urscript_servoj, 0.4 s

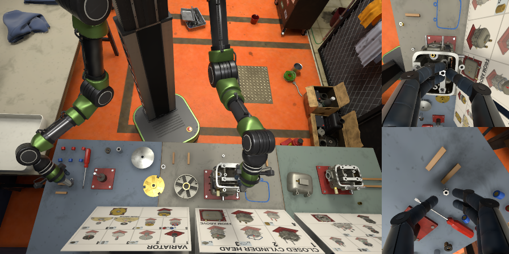R joints 67 11 82 40 -90 95, 324 -618 50, 0 0 -100, -94 -33 0, 25, tips 0 -22 145, 12 20 147, -12 20 147. L joints -16 39 74 11 -74 164, 712 15 255, -1 1 -100, 84 -54 -1, 0, tips 0 8 145, 12 -8 146, -12 -8 146. Torso joints 712. Base. Camera 740 -253 1080, -34 23 -91, 48 88 4
servoj([1.1769, 0.1957, 1.4327, 0.7001, -1.5758, 1.6521]) # right
rq_move(204) # right
set_thumb([0.000, -0.022, 0.145]) # right
set_index([0.012, 0.020, 0.147]) # right
set_middle([-0.012, 0.020, 0.147]) # right
servoj([-0.2849, 0.6742, 1.2892, 0.1867, -1.2939, 2.8678]) # left
rq_move(255) # left
set_thumb([0.000, 0.008, 0.145]) # left
set_index([0.012, -0.008, 0.146]) # left
set_middle([-0.012, -0.008, 0.146]) # left
set_torso([0.712])
set_base([0.000, 0.000, 0.0000])

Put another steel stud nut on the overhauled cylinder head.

servoj([1.1763, 0.1966, 1.4302, 0.6998, -1.5746, 1.6519]) # right
rq_move(202) # right
set_thumb([0.000, -0.022, 0.146]) # right
set_index([0.012, 0.021, 0.147]) # right
set_middle([-0.012, 0.021, 0.147]) # right
servoj([-0.2236, 0.7462, 1.1564, 0.5788, -1.4887, 2.2126]) # left
set_thumb([0.000, 0.002, 0.143]) # left
set_index([0.012, -0.003, 0.145]) # left
set_middle([-0.012, -0.002, 0.145]) # left
set_base([0.000, 0.000, 0.0005])
